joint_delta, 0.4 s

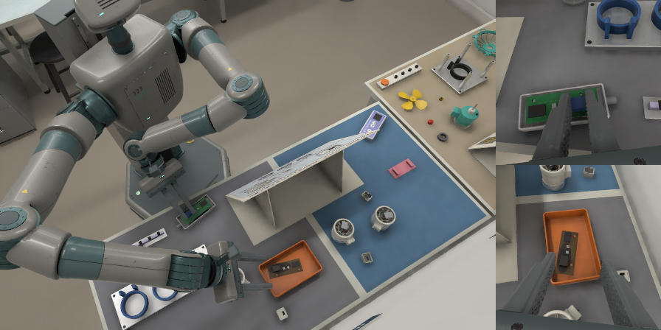R joints -54 135 45 92 -48 37 -27, 743 -254 129, 42 48 -77, 75 -66 0, 60. L joints 102 -19 -98 115 -120 96 122, 435 -230 37, 64 -14 -75, -22 -98 0, 19. Torso joints 526. Base. Camera 848 -401 1029, -32 37 -87, 80 60 -4

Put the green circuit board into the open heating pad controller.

L494498492499492498504481 B500500500
